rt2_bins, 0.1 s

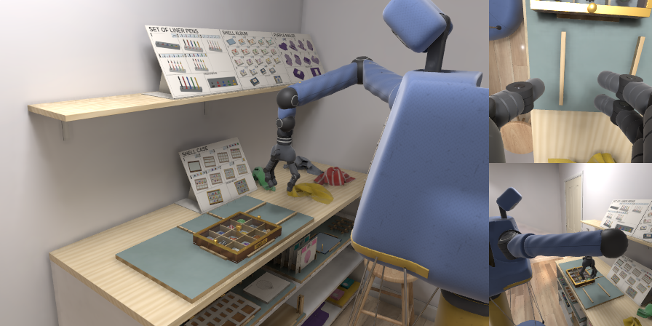R 596 -299 192, 1 0 -100, 99 -11 1, 59, tips 0 -42 177, 15 40 178, -15 40 178. Base. Camera -80 1105 772, 50 -81 -30, -85 -53 3

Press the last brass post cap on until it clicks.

1 128 128 128 128 128 128 156 128 128 128 128 128 128 128 128 128 128 128 128
